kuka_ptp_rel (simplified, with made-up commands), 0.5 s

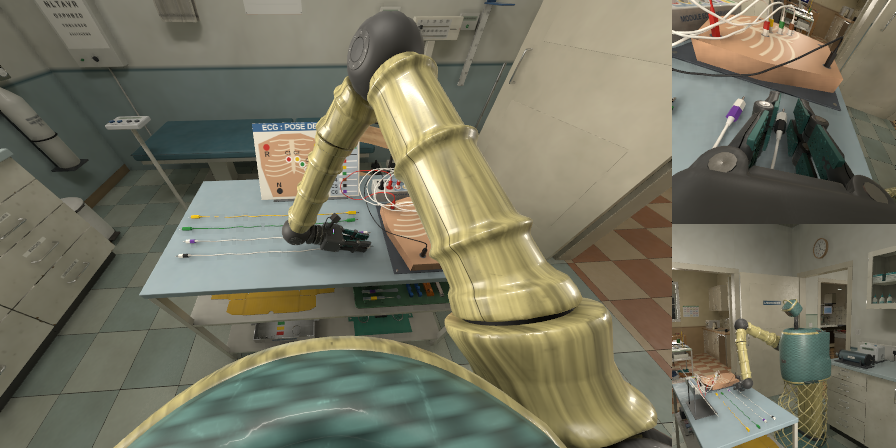R joints 119 -7 27 110 -70 -91 -2, 590 -166 850, -3 -93 -37, -100 3 0, 21. Torso joints 606. Base. Head -8 47. Camera 129 -11 1455, 68 -9 -73, -14 -99 0

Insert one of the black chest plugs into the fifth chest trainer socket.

PTP_REL {A1 0.00, A2 -0.13, A3 -0.06, A4 -0.01, A5 0.05, A6 -0.02, A7 0.07}
GRIP(7.4)
